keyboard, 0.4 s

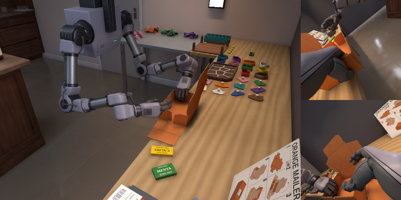R 58 584 962, 54 17 83, 84 -13 -52, 64, tips 14 7 124, 24 86 125, 5 87 126, -11 40 66, -27 38 59. L 183 705 1203, -3 100 -6, 45 7 89, 4, tips 15 -42 122, 22 -60 124, 5 -60 124, -12 -61 121, -32 -65 109. Base. Camera 1551, 0 51 86, 100 0 0

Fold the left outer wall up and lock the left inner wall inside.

L> f3 j1 x4 thumb -1 11 6 index 1 -5 2 middle 0 -4 2 ring 0 -1 1
